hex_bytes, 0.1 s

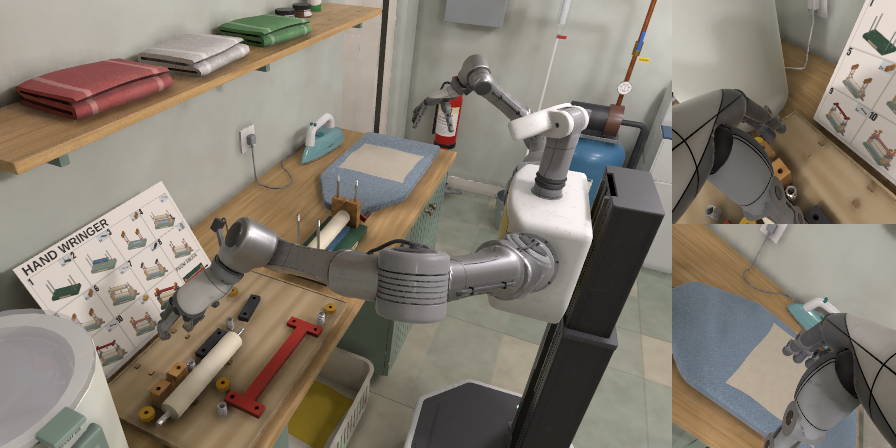R 352 641 1626, 0 100 0, -94 0 35, 104, tips 9 -10 133, 25 112 135, 7 113 135, -11 113 131. L -282 720 759, -24 91 34, 69 -8 72, 100, tips 9 7 134, 25 -109 136, 7 -109 136, -11 -43 71. Base. Camera 1747, 1 54 84, 100 -3 0

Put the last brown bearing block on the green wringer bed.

8008008008008008000008008008008008008008008008008008008007AA71086084881373209F800800800800800800800800800800800800800800800
